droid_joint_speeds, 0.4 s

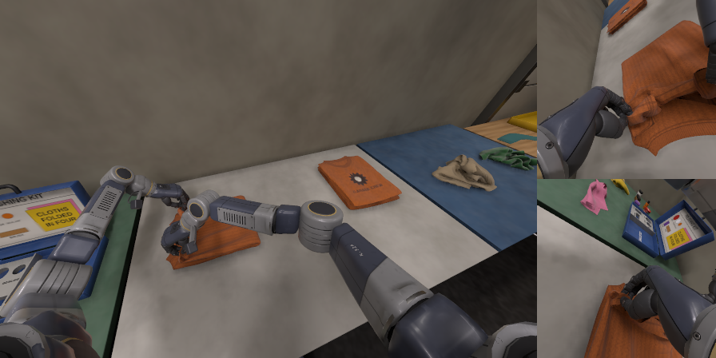R joints -23 71 -81 48 91 -50 -36, 400 289 869, -1 2 -100, -13 99 2, 0, tips 16 45 121, 20 60 126, 4 58 125, -13 52 121, -28 54 109. L joints 51 63 -60 47 87 -78 -73, 582 364 869, 1 -2 -100, -53 85 -3, 0, tips 10 -53 118, 24 -55 125, 4 -60 127, -12 -51 122, -28 -53 109. Torso joints 583. Base. Head 0 42. Camera 118 3 1451, 74 0 -67, 0 -100 0

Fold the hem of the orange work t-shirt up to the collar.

[-0.09, -0.05, 0.03, -0.12, 0.00, 0.04, -0.06, 1.00, 0.000, 0.000, 0.000, 0.000, 0.000, 0.000, 0.000, 0.000, 0.000, 0.000, 0.000, 0.000, 0.000, 0.000, 0.000, 0.00, -0.04, 0.01, -0.08, -0.01, 0.02, -0.10, 1.00, 0.000, 0.000, 0.000, 0.000, 0.000, 0.000, 0.000, 0.000, 0.000, 0.000, 0.000, 0.000, 0.000, 0.000, 0.000, 0.000, 0.000, 0.000, 0.000, 0.00, 0.00]
